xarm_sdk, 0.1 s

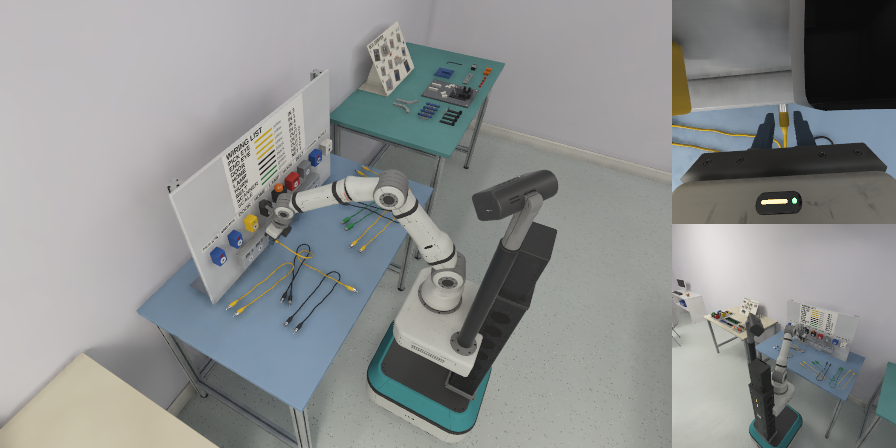R 692 163 94, 34 0 -94, 0 -100 0, 27. Base. Camera -20 948 1254, 34 -60 -72, -87 -49 0
arm.set_servo_cartesian([691.5, 162.7, 93.6, 180.0, -20.1, 0.0])
arm.set_gripper_position(209)
base.move(0.0, 0.0, 0.0)

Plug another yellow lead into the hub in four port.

arm.set_servo_cartesian([684.6, 161.0, 103.3, 179.9, -20.1, 0.0])
base.move(-0.1, 0.0, 0.0)
